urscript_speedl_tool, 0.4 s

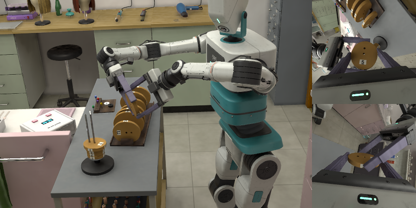R -129 727 1449, 44 58 -69, 4 -78 -63, 114. L -128 721 1455, -73 62 28, 41 74 -53, 101. Base. Camera 994, -2 45 89, 100 6 0

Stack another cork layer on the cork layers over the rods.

speedl(in_tool([0.000, 0.000, 0.000, 0.00, 0.00, 0.00]), a=5) # right
rq_move(0) # right
speedl(in_tool([0.000, 0.000, 0.000, 0.00, 0.00, 0.00]), a=5) # left
rq_move(79) # left
set_base([0.000, 0.000, 0.000])
